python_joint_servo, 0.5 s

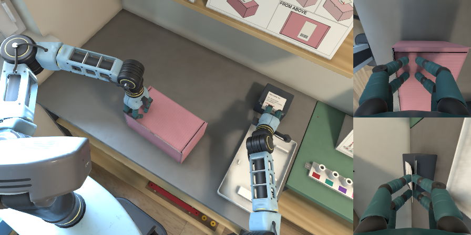R joints 52 44 -56 83 -161 36 50, 726 -268 99, 91 5 -40, -40 -2 -91, 0, tips 18 -6 130, 19 5 131, -19 6 130, -19 -6 131. L joints 105 45 -101 115 -84 84 66, 432 140 117, 5 0 -100, 100 -3 5, 11, tips 19 14 131, 19 -14 131, -19 -13 131, -19 13 131. Torso joints 604. Base. Camera 89 -206 940, 42 23 -88, 56 -83 5
right.servo_j([0.903, 0.777, -0.975, 1.453, -2.809, 0.634, 0.865])
right.gripper.move(0.000)
right.move_thumb(0.018, -0.006, 0.130)
right.move_index(0.019, 0.005, 0.131)
right.move_middle(-0.019, 0.006, 0.130)
right.move_ring(-0.019, -0.006, 0.131)
left.servo_j([1.825, 0.790, -1.768, 2.001, -1.465, 1.462, 1.158])
left.gripper.move(0.011)
left.move_thumb(0.019, 0.014, 0.131)
left.move_index(0.019, -0.014, 0.131)
left.move_middle(-0.019, -0.013, 0.131)
left.move_ring(-0.019, 0.013, 0.131)
torso.move(0.604)
base.move(0.000, 0.000, 0.000)

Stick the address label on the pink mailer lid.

right.servo_j([0.899, 0.964, -0.900, 1.863, -2.738, 0.904, 0.925])
right.move_thumb(0.018, 0.006, 0.125)
right.move_index(0.019, -0.013, 0.121)
right.move_middle(-0.019, -0.011, 0.121)
right.move_ring(-0.019, 0.013, 0.121)
left.servo_j([1.824, 0.789, -1.769, 2.000, -1.467, 1.461, 1.157])
left.move_middle(-0.019, -0.014, 0.131)
